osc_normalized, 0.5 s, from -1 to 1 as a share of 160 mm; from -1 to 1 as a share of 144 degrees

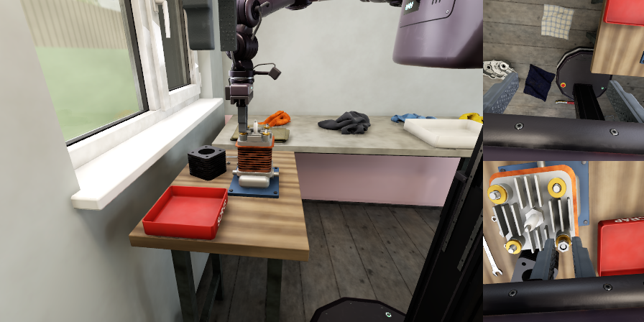R 463 -165 194, 0 0 -100, 1 100 0, 20. L 434 227 399, 0 0 -100, 0 -100 0, 110. Base. Camera 369 512 383, 14 -91 -40, -99 -14 -2

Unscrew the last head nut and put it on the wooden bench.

[0.001, 0.001, 0.003, 0.000, 0.001, -0.009, 1.00, 0.000, 0.002, 0.000, 0.000, 0.000, 0.000, -1.00, 0.000, 0.000, 0.000]
